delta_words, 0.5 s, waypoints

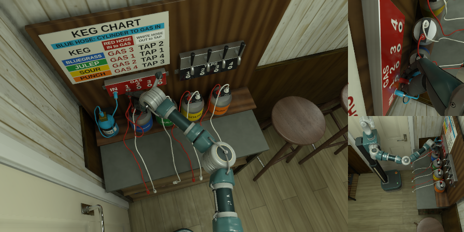R -197 935 543, -86 31 39, 39 91 14, 9, tips 15 31 124, 23 56 125, 7 54 124, -10 43 56, -22 42 51. Base. Camera 2057, 0 91 42, 100 0 0

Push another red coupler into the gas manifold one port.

R down 1 near 1 tipaway 0 close 9t503519494i499494498m499490494r500500500l500500500 B500500500
